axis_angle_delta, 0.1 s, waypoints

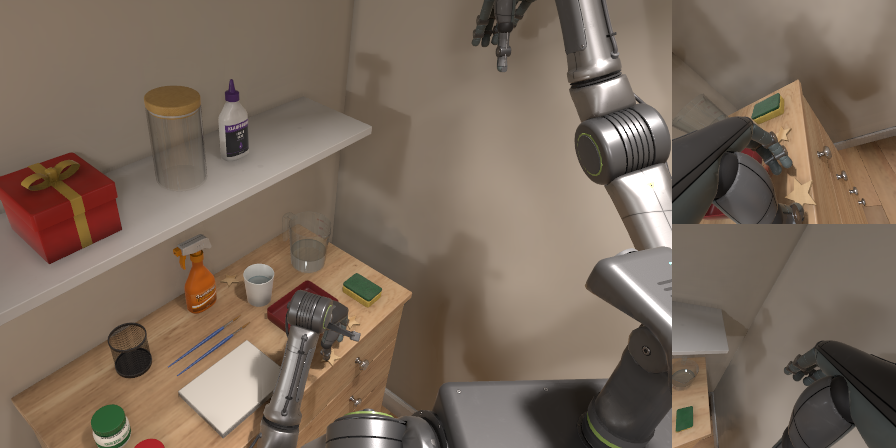R 710 -13 1571, 0 0 -100, 100 0 0, 114, tips 18 -13 147, 25 124 148, 5 125 149, -15 125 145, -33 123 122. L 569 252 897, 0 -1 -100, -91 42 0, 46, tips 18 -24 148, 28 -88 149, 8 -88 149, -12 -48 79, -25 -46 71. Camera -246 383 1885, 79 -11 -60, -8 -99 8

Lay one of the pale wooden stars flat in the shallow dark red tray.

right position: 0.0 0.0 -0.1; rotation: 0.63 -0.77 0.07 0.1
left position: 0.0 0.0 -2.0; rotation: 0.85 -0.52 -0.05 0.4; gripper: 4.5; thumb: 0.0 0.1 0.0; index: 0.0 0.0 0.0; middle: 0.0 0.0 0.0; ring: 0.0 0.0 0.0; little: 0.1 0.0 0.0
